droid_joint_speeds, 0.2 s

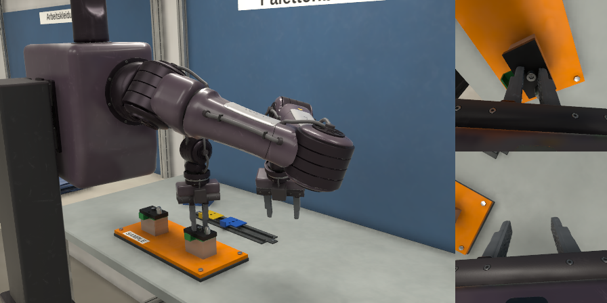R joints 54 59 -63 123 -72 -24 -77, 443 -156 169, 31 25 -92, 62 -78 0, 55. L joints 86 24 -110 116 -71 -13 65, 336 56 99, 0 -1 -100, 91 -43 0, 19. Torso joints 848. Base. Camera -362 -1002 605, 59 78 -23, 79 -61 -3

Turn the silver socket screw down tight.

[-0.02, 0.00, -0.01, -0.01, 0.02, -0.01, -0.02, 0.50, 0.08, -0.03, -0.10, 0.02, 0.08, 0.01, 2.22, 0.83, 0.007, 0.000, 0.000, 0.00]
